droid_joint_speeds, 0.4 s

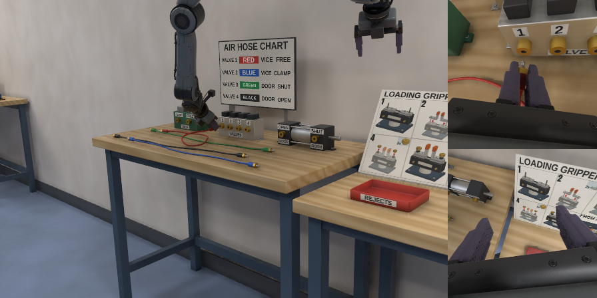R joints -48 20 -25 144 25 -49 165, 274 -158 1206, 65 16 -74, 31 -95 6, 94. L joints 10 37 -70 24 31 11 -117, 399 584 903, 78 16 -61, -10 -92 -37, 14. Torso joints 772. Base. Camera -1042 -647 1230, 75 62 -22, 63 -78 -4

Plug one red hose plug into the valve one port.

[0.00, 0.00, 0.00, 0.00, 0.00, 0.00, 0.00, 0.00, 0.02, -0.03, 0.00, -0.05, 0.00, 0.03, -0.01, 1.00, 0.000, 0.000, 0.000, 0.002]
